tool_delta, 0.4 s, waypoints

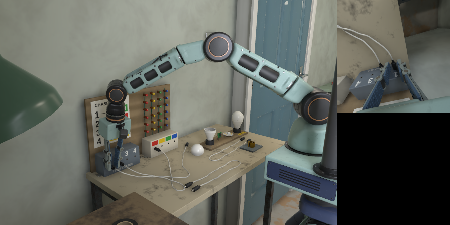R -210 464 963, -14 98 14, -71 0 -70, 24. Base. Camera 523, 0 27 96, 100 1 0

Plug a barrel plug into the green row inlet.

R511452463502501513500 B500500500
